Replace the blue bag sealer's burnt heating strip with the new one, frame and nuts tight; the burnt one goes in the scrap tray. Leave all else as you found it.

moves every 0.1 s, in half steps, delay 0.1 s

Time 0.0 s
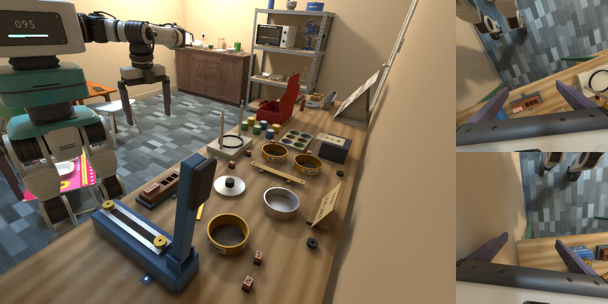C532 R372600334500600500573500568128e309561366 L436584431500600500573500568128e447525505

hold
B500500503
B500500512
B500500523
R501500501 L501500501 B500500534
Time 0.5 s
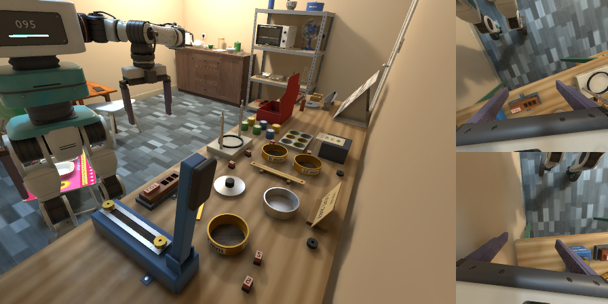C532 R375600336500600500571500570128e311561365 L437584434500600500571500570128e447525507

R503500503 B500500544
L500500503 B500500554
B500500561
B500500567
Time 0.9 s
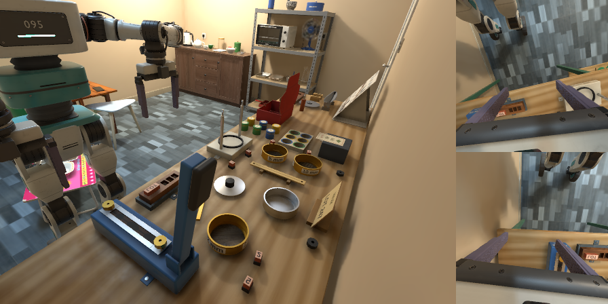C532 R395600346500600500560500580128e326561366 L442584453500600500560500580128e441525524

L501500501 B500500572
R503500500 B500500575
B500500576
B500500575
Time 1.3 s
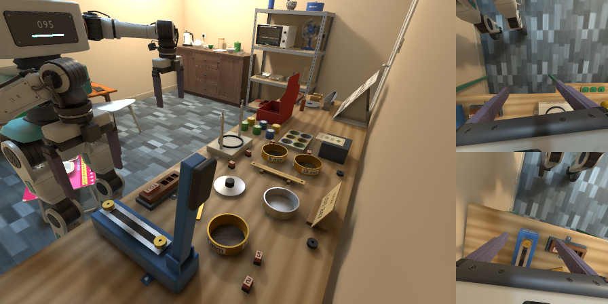C532 R423600367500600500541500591128e350561370 L445584482500600500541500591128e428525551

B500500572
B500500568
B500500562
R499500499 B500500555
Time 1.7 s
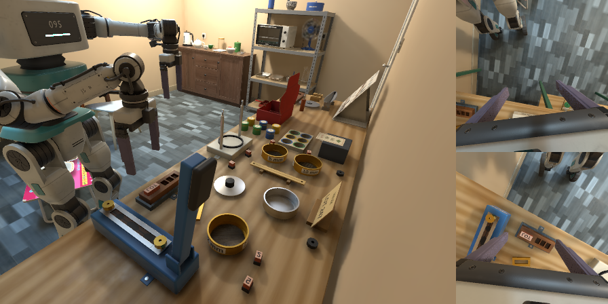C532 R444600393500600500520500598128e373560381 L441584510500600500520500598128e408525574

B500500546
R499500499 L500500497 B500500537
B500500526
R499500499 B500500514
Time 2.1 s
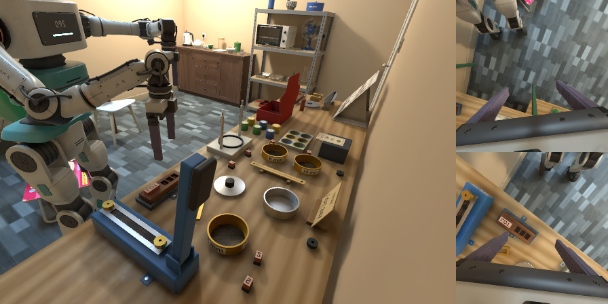C532 R454600411500600500506500600128e387561390 L435584526500600500506500600128e393525586

R499500496 L500500497
hold
hold
hold
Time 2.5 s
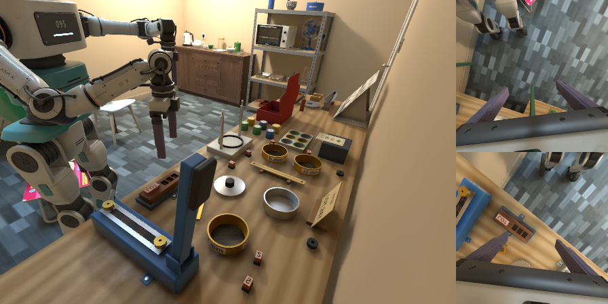C532 R455600412500600500505500600128e389561391 L434584527500600500505500600128e391525588

L500476500
L500452500
L500432500
L500424500
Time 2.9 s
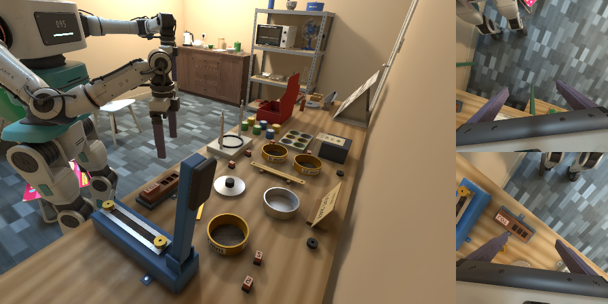C532 R455600412500600500505500600128e389561391 L434577527500600500505500600128e391523587

R500500500 L500434500
L500454500e503468494
L500478500e500476500
hold
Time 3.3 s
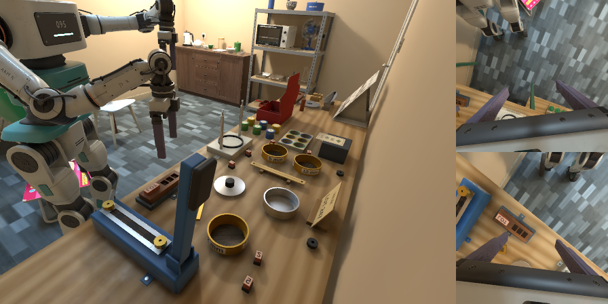C532 R455600412500600500505500600128e389561391 L434564527500600500505500600128e392517586

hold
L500502500
hold
B505500500
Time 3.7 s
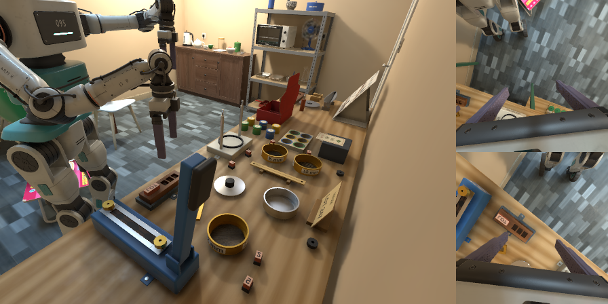C532 R455600412500600500505500600128e388560391 L434564527500600500505500600128e392516586

B514500500
B525500500
B534500501
B542500501
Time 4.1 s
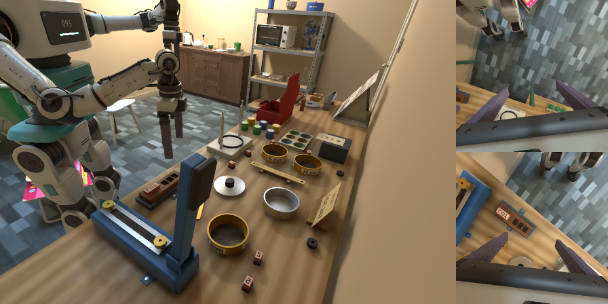C532 R463600412500600500505500600128e394560391 L442564527500600500505500600128e398516586

B549500501
B556500501
B561500502
B564500502
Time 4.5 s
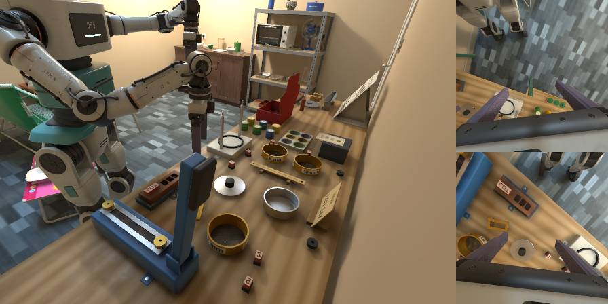C532 R486600411500600500505500600128e416560390 L465564526500600500505500600128e419516585

B565500502
B566500501
B565500501
B562500502
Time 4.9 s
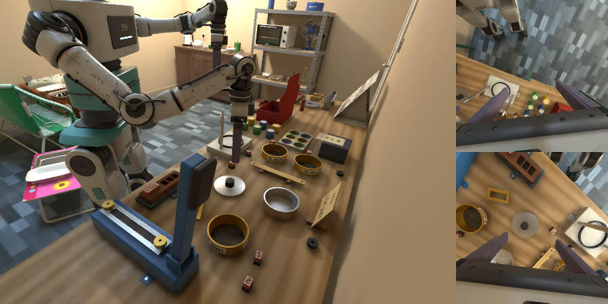C532 R516600411500600500504500600128e446560389 L494564525500600500504500600128e447516584

B558500502
B553500501
B546500501
B538500501
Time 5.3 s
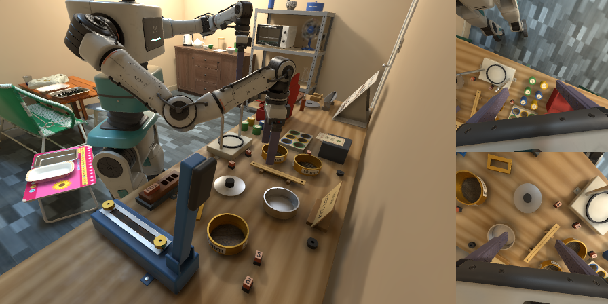C532 R542600410500600500504500600128e472560389 L519565525500600500504500600128e473516583

B530500501
B521500500
B510500500
B502500496
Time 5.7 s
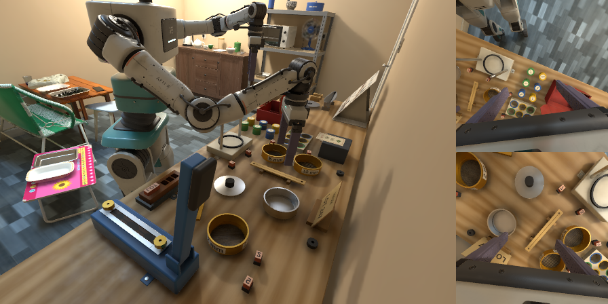C532 R554600410500600500503500600128e487560388 L531565524500600500503500600128e487516583

B499500484
B500500467
R501502496 L501500496 B500500452
R500502494 L501500496 B500500442
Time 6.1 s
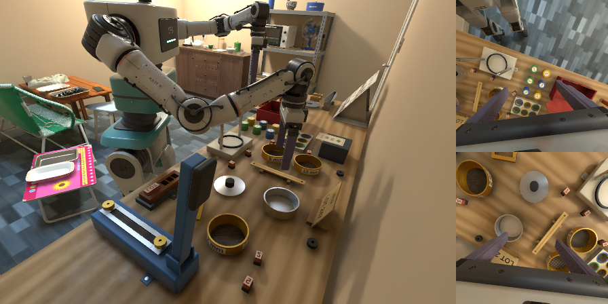C532 R549600401500600500510500599128e483560385 L534564516500600500510500599128e493516579

B501500437
L500500500 B501501436
B500501441
B500500451
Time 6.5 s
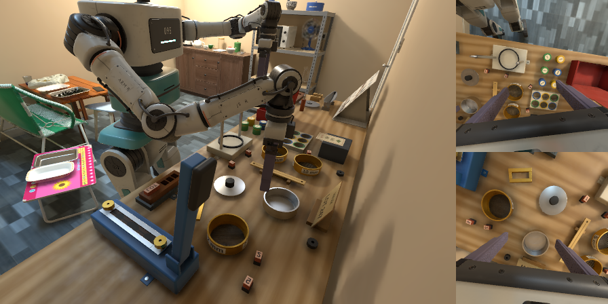C532 R532600376500600500530500596128e465560373 L541564492500600500529500596128e512516562

B500500465
B500500481
R501500504 L500500503
hold
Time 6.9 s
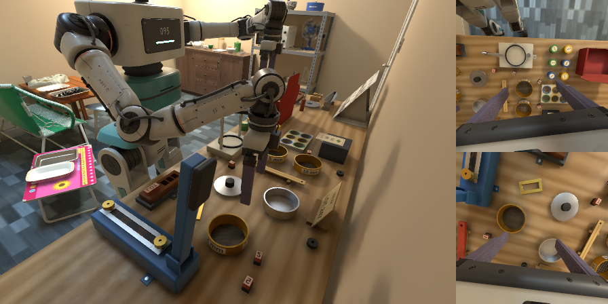C532 R523600365500600500538500592128e453560368 L542564480500600500538500592128e522516550

R501500501 L500500503
hold
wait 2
R500498500
R506488497497500497500
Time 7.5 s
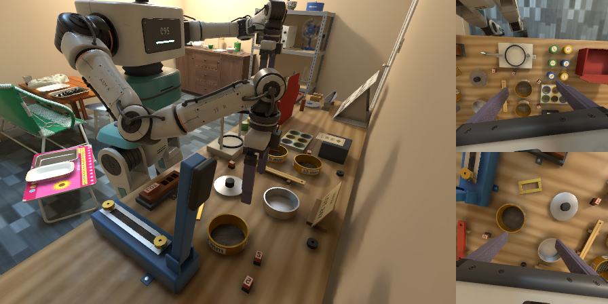C532 R523600366500600500538500593128e453560368 L542564481500600500538500593128e521516551

R513470493494498491500e499484484
R518452490490496487500e496470470
R523436489487494484500e495458463
R523426492487492482500e492448458
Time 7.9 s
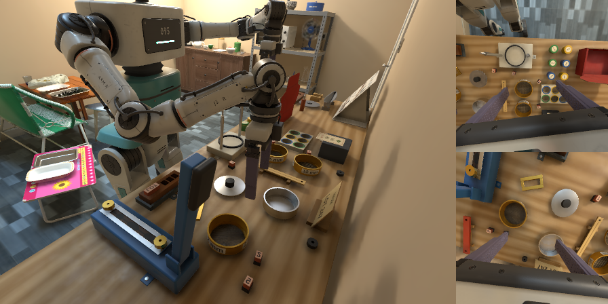C532 R526594365506600495537502593128e453557365 L542564481500600500538500593128e521516551

R513420496487490482500e485440450
R500422500486490483500e478432449
R487430504487490487500e471424448
R469444508492492491500e461420449
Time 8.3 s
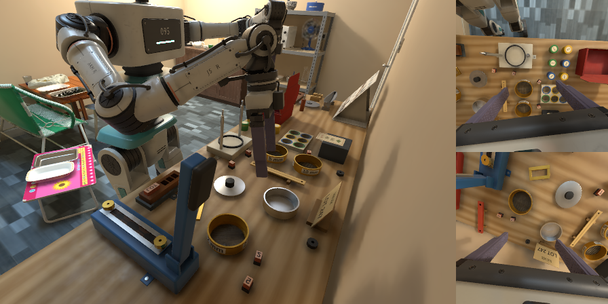C532 R529577364520597485531508595128e450544355 L542564481500600500538500593128e521516551

R448462510494494497500e451420450
R431480510499496504500e442426456
R414498509504500510500e437432461
R402512512510506513500e431440467
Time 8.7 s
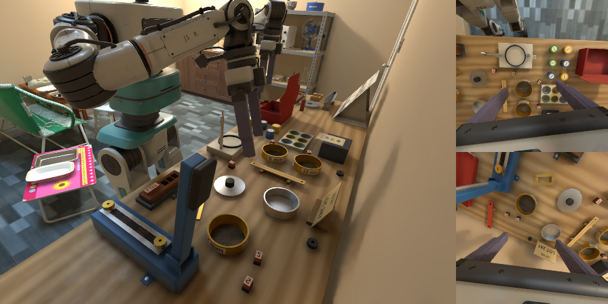C532 R518568366524595481526513596128e439526344 L542564481500600500538500593128e521516551

R395520514513510516500e428450473
R394524518514512517500e432458480
R398524522517512517500e436468484
R409522525517512517500e443476488
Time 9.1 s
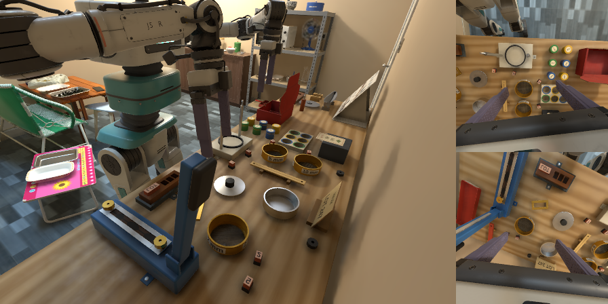C532 R495572369513598487531508595128e424515337 L542564481500600500538500593128e521516551

R423518525514512514500e453484493
R439514521511510511500e465490496
R459510515510506510500e479494498
R480504508506504506500
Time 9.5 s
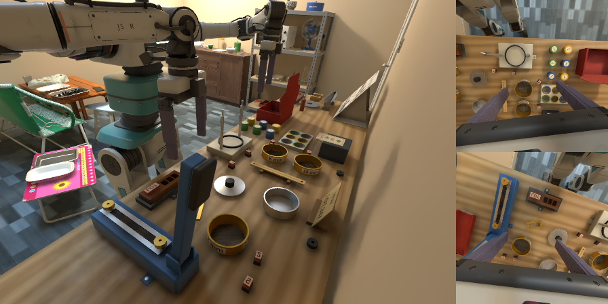C532 R478576374502600497539502592128e413511336 L542564481500600500538500593128e521516551

R494500503
hold
hold
R482510493500514500460
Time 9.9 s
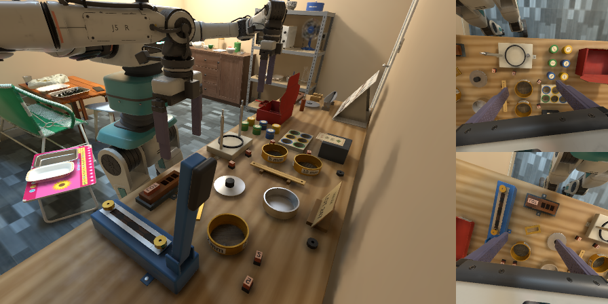C532 R475576375500600500541500591128e411511335 L542564481500600500538500593128e521516551

R462522487500530500460
R444536480500544500460
R431546473500554500500
R425552470501560499500
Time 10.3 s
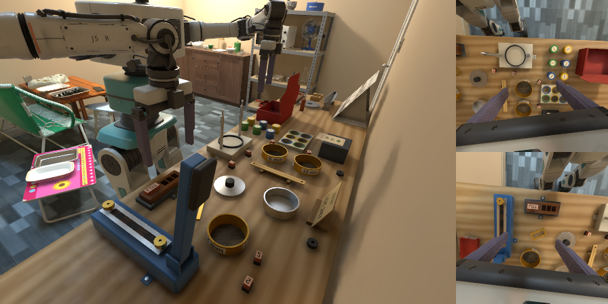C532 R465582371500600500563500577128e402514335 L542564481500600500538500593128e521516551

R424554471501562501500
R422554473501562501500
R421552471499562501500
R421552471499562501500
